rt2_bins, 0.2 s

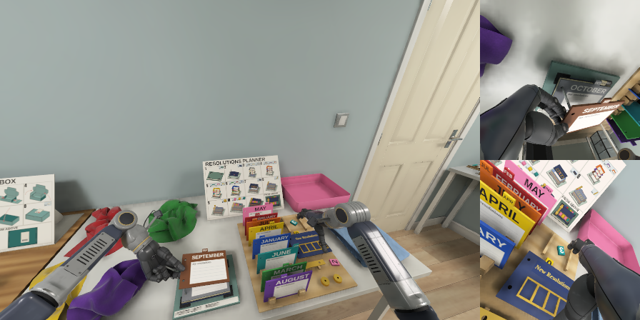R 523 -397 75, 0 0 -100, 100 0 0, 96, tips 15 -36 106, 21 130 107, 4 130 108, -12 131 105, -30 123 86. L 475 95 93, -55 -83 -7, -1 -8 100, 0, tips 15 -40 124, 24 -54 125, 7 -54 125, -10 -42 56, -22 -41 51. Base. Head -12 24. Camera 124 -20 616, 89 -19 -41, -21 -98 0

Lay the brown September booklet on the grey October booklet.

0 128 128 128 128 128 128 0 128 128 128 128 128 128 128 128 128 128 128 128 128 128 128 128 128 127 126 129 128 255 128 128 128 128 128 128 128 128 128 128 128 128 128 128 128 128 128 128 128 128
